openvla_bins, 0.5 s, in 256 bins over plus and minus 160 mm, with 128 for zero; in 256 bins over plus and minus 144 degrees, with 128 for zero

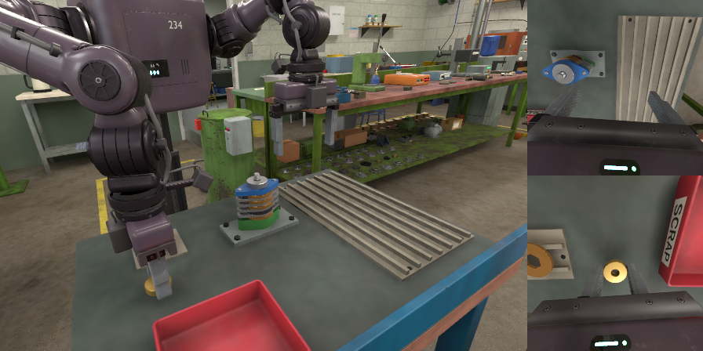R -157 156 429, 4 92 39, 55 31 -78, 37. L 83 -64 573, 4 91 40, 90 -21 38, 110. Base. Camera 1219, -4 -92 -40

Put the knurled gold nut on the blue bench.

128 138 132 128 130 129 124 58 151 111 128 125 127 255 128 128 128
